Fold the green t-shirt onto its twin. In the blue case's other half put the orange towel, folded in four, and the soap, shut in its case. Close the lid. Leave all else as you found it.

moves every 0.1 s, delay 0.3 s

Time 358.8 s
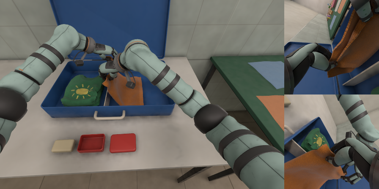C548 R461586348484592536403479510002t514534603i518550605m503547605e547581297 L459587382513590541404522482001t514464603i518450605m503450604e411561292 E497536

R501502499499500499500 L501501498500500501500
R502506499498500499500 L503505498499500502500
R504508499498500500500 L504508498499499502500
R505508498498500500500 L505509497500499502500
R505508498497500500500 L506508497500500503500
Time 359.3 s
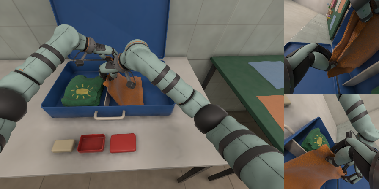C548 R461588348485592535403480511002t514534603i518550605m503547605e547581297 L459588382512591541404521481001t514464603i518450605m503450604e412562292 E497536

R506506498 L506506498
R508504499498500500500 L508504498499500502500
R509502499e502505498 L510502498
R511501499499500500500 L511501498500499501500
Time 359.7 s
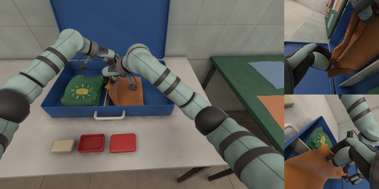C548 R463592348485594532403480512002t514534603i518550605m503547605e548583296 L461592381508591540403517481001t514464603i518450605m503450604e413563292 E497536

R513501499499500500500 L513501498500499501500
R515501499499500500500 L515500498500500501500
R515500499499500500500 L515500498500500501500
R515500500499500500500 L515500498500500501500
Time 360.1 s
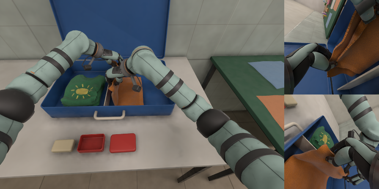C549 R467594348485594530403480512002t514534603i518550605m503547605e551585295 L465594381506592539403515480001t514464603i518450605m503451604e415563293 E497536

R515502500499500500500 L515501499500500501500
R514503499499500500500 L514503499
R515503499499500500500 L515504498500500501500
R515505499499500500500 L515504498501499502500
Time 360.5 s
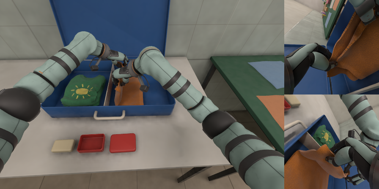C549 R473595348485595528403481512002t514534603i518550605m503547605e556587294 L471595381505592539403514480001t515464603i518450605m503451604e420563295 E497536

R515507499499500500500 L515506498
R515507499499499501500 L515507498
R515508499498499501500 L514508498500500501500
R514508500 L513508498501500502500
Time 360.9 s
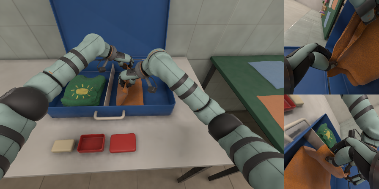C549 R480598348484595527403481513002t514534603i518550605m503547605e561589292 L478598382503592539403512479001t515464603i518450605m503451604e424564295 E497536

R512508500 L513507498
R511507499 L511507498
R511508499499500500500 L510507498
R510508499 L510508498501500501500
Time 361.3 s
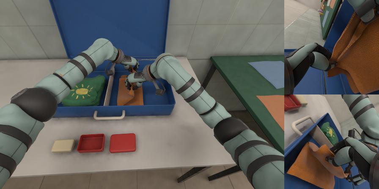C549 R486602349483595525403480512002t514534603i518550605m503547605e565591290 L484602382501592540403510479001t515464603i518450605m503451604e429565296 E497536

R509508499 L510508498
R509509499 L509508498501499501500
R508508499499500500500 L507508497
R505508499 L505507497
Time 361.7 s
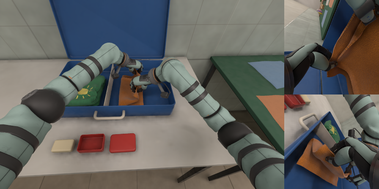C549 R491606349483596524403480512002t514534603i518550605m503547605e569594288 L489606382500591540403509479001t515464603i518450605m503451604e434566296 E497536

R503508499 L503507498
R501508499 L501508498
R500508499 L500507497
R500506499 L499506497
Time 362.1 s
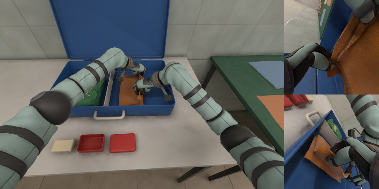C549 R494611349483596523403480512002t514534603i518550605m503547605e570595286 L492611382499591541403509479001t515464603i518450605m503451604e438568295 E497536

R500504499m501494497 L499504497
L499501497
hold
hold
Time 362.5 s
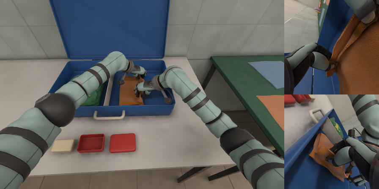C549 R494614349483596523403480512002t514534603i518550605m503547605e570597285 L492615382499591541403509478001t515464603i518450605m503451604e439569295 E497536

hold
hold
R499499499
R498499499 L498497497
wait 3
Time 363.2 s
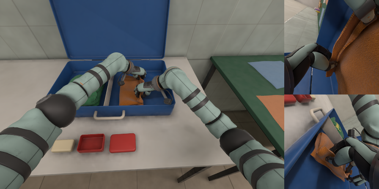C548 R494615349483596523403480512002t514534603i518550605m503547605e569597285 L492615382499591541403509478001t515464603i518450605m503451604e438569295 E497536

Rt501514494i499487495m501495497 L499499497t500487495i499511496
R500499499t500505498i499493497m500499498 L500499498t499496498i499506498m500501500
R501500499t499496501i499500500m500504500 L501499498t498506501i500499500m500498501
R502500498t499494501i499502500m500504500 Lt498509501i500498500m500497501
